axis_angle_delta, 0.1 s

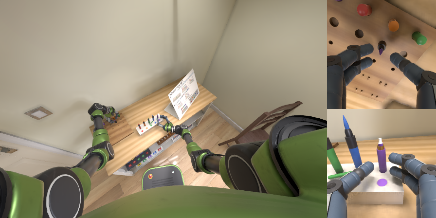R 563 -47 68, 85 52 -10, 53 -85 0, 22, tips 0 -20 145, 12 19 147, -12 19 147. L 614 356 69, -6 5 -100, 73 -68 -8, 25, tips 0 22 145, 12 -20 147, -12 -21 147. Base. Camera 102 -10 939, 54 -8 -84, -15 -99 0

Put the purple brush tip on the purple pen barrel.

right position: 1.5 0.9 -0.1; rotation: -0.28 -0.96 0.09 0.4; gripper: 2.2; thumb: 0.0 0.0 0.0; index: 0.0 0.0 0.0; middle: 0.0 0.0 0.0
left position: 0.1 0.0 -2.6; rotation: 0.61 -0.79 0.04 0.6; gripper: 2.5; thumb: 0.0 -0.1 0.0; index: 0.0 0.0 0.0; middle: 0.0 0.0 -0.1
base: 0.0 0.0 0.0
